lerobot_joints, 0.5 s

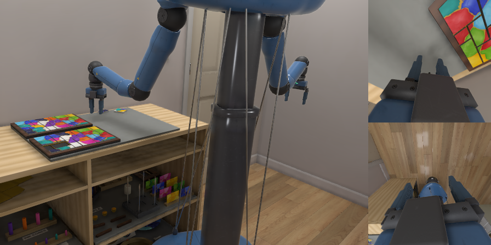R joints 52 30 84 0 -114 0, 403 -624 131, 0 0 -100, -78 -62 0, 94. L joints 37 22 85 -1 -107 121, 465 509 61, -1 1 -100, 37 93 0, 38. Torso joints 727. Base. Camera -1180 497 532, 92 -26 -30, -25 -97 6
{"right_j1.pos": 51.6, "right_j2.pos": 30.5, "right_j3.pos": 84.0, "right_j4.pos": 0.0, "right_j5.pos": -114.3, "right_j6.pos": -0.1, "right_grip.pos": 100, "left_j1.pos": 37.0, "left_j2.pos": 21.9, "left_j3.pos": 84.8, "left_j4.pos": -0.5, "left_j5.pos": -106.9, "left_j6.pos": 121.2, "left_grip.pos": 41, "t1.pos": 726.8, "forward.pos": 0.0, "left.pos": 0.0, "turn_left.pos": 0.0}

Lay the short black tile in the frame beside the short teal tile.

{"right_j1.pos": 51.7, "right_j2.pos": 30.4, "right_j3.pos": 84.1, "right_j4.pos": 0.0, "right_j5.pos": -114.4, "right_j6.pos": -0.2, "right_grip.pos": 100, "left_j1.pos": 28.0, "left_j2.pos": 38.1, "left_j3.pos": 56.6, "left_j4.pos": -0.1, "left_j5.pos": -94.6, "left_j6.pos": 110.7, "left_grip.pos": 41, "t1.pos": 726.7, "forward.pos": 0.1, "left.pos": 0.0, "turn_left.pos": 0.0}
